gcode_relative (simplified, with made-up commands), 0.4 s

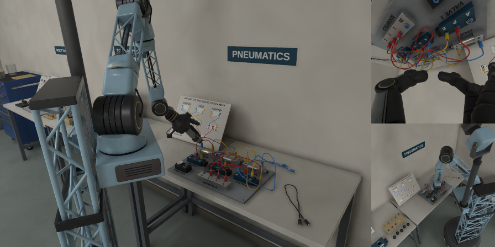R 450 368 194, 69 -7 -72, 12 99 3, 20, tips 0 -23 158, 30 124 157, 0 21 160, -30 125 157. Camera 58 -880 795, 23 90 -37, 96 -27 -6

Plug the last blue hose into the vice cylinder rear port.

G91 G1 X86.5 Y-35.3 Z7.2 A2.1 B2.1 C-10.5 S20.8
